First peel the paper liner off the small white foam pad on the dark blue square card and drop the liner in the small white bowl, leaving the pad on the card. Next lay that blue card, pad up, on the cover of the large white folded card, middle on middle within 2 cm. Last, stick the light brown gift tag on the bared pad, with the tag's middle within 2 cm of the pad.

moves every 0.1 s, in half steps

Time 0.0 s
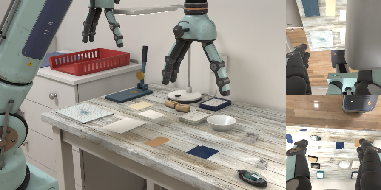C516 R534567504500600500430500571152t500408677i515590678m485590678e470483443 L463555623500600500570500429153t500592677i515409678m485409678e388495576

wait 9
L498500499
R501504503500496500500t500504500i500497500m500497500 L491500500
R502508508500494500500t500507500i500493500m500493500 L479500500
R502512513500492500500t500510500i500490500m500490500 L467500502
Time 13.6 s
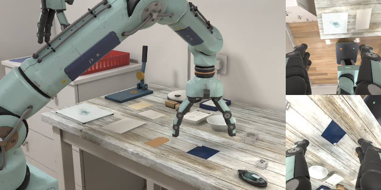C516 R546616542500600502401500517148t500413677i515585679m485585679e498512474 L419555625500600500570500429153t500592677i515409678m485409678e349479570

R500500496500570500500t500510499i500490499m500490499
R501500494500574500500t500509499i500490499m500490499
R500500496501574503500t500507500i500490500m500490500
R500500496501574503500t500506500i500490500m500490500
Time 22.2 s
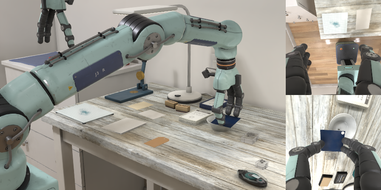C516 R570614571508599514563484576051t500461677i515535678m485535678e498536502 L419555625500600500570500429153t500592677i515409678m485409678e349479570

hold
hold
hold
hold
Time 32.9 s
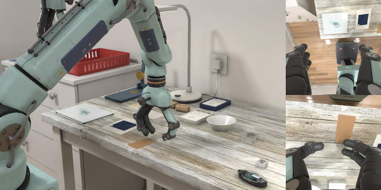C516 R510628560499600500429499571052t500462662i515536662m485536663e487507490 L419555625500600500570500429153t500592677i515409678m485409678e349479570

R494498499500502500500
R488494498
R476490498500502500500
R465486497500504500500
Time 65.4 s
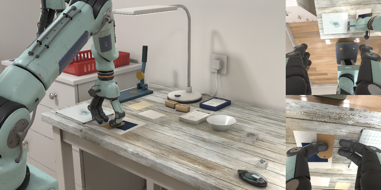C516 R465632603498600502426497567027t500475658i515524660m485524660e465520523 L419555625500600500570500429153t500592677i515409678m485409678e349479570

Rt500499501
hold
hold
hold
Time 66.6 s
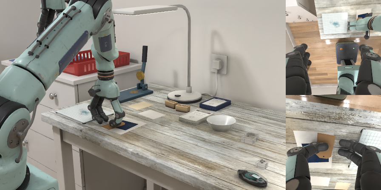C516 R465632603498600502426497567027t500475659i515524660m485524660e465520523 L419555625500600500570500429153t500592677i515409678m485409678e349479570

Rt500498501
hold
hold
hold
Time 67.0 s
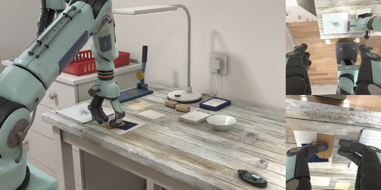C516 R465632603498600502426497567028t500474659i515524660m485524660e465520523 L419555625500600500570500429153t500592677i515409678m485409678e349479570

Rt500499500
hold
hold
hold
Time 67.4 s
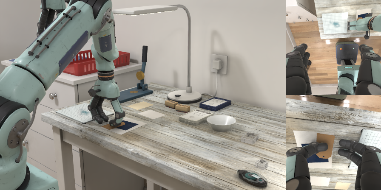C516 R465632603498600502426497567028t500474658i515524660m485524660e465520523 L419555625500600500570500429153t500592677i515409678m485409678e349479570

Rt500500501
R500500500
R500496500
R500494500
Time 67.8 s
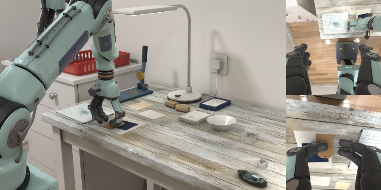C516 R465631603498600502426497567028t500474659i515524660m485524660e465520523 L419555625500600500570500429153t500592677i515409678m485409678e349479570

R500492500
R500490500
R500488500t500501499
hold
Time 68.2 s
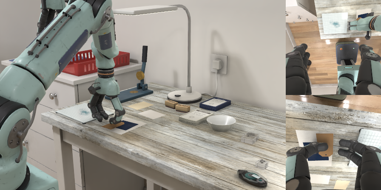C516 R465629603498600502426497567027t500474659i515524660m485524660e465519523 L419555625500600500570500429153t500592677i515409678m485409678e349479570

hold
hold
hold
hold
R498490499t500496500i500503500m500504500
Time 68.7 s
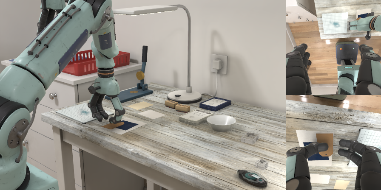C516 R465629603498600502426497567027t500474658i515524660m485525660e465519523 L419555625500600500570500429153t500592677i515409678m485409678e349479570

R499480497t500493500i500507500m500507500
R501470494t500490501i500510501m500510501
R502462488t500489506i500511506m500511506
R504458472498500499500t500489511i500510510m500510510
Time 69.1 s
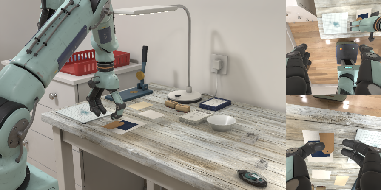C516 R465622601498600502426497567051t500462662i515536664m485536664e465515520 L419555625500600500570500429153t500592677i515409678m485409678e349479570

R507458456t500489514i500511514m500511514
R511458440t500489512m500506510
R512458429t500492507i500506507m500506507
R511458424498502499500i500505503m500505503
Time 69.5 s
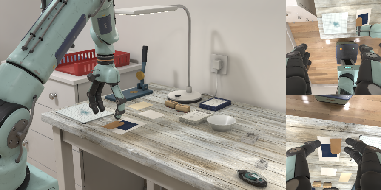C516 R467614588499600502426497567075t500449677i515547677m485547677e466504509 L419555625500600500570500429153t500592677i515409678m485409678e349479570

R513458424
R511462431496500500500
R511466440
R507474451
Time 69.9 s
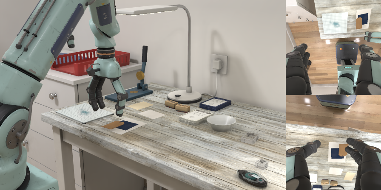C516 R469606574499600501426499568078t500449677i515549678m485549678e467495496 L419555625500600500570500429153t500592677i515409678m485409678e349479570

R506478460498500499500
R505484471
R505488480498500499500
R501494489
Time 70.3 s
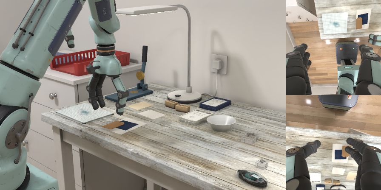C516 R470603568500600501426499568078t500449677i515549678m485549678e467491490 L419555625500600500570500429153t500592677i515409678m485409678e349479570

hold
hold
hold
hold
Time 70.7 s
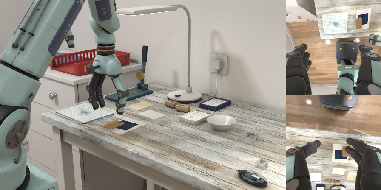C516 R470603568500600500426500568078t500449677i515549678m485549678e467491489 L419555625500600500570500429153t500592677i515409678m485409678e349479570

hold
hold
hold
hold
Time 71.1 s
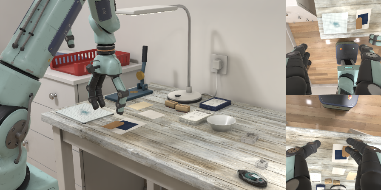C516 R470603568500600500426500568078t500449677i515549678m485549678e467491489 L419555625500600500570500429153t500592677i515409678m485409678e349479570

done
